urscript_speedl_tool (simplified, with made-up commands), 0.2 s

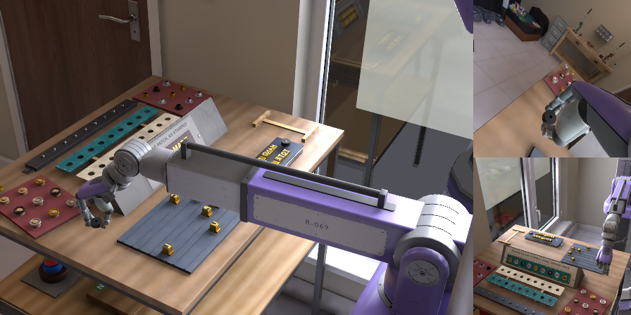R -321 954 1166, 0 100 0, -93 0 38, 21, tips 15 28 122, 24 63 123, 7 65 123, -8 29 70, -16 31 61. Base. Camera 1021, 1 55 83, 100 -1 0

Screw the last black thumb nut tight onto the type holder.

speedl(in_tool([-0.147, -0.109, -0.053, 0.02, 0.03, -0.17]), a=5)
rq_move(239)
set_thumb([-0.001, 0.009, -0.004])
set_index([0.000, 0.000, 0.000])
set_middle([-0.004, -0.006, 0.000])
set_ring([0.000, -0.003, -0.011])
set_little([0.001, -0.002, -0.007])
set_base([0.000, 0.000, 0.00])
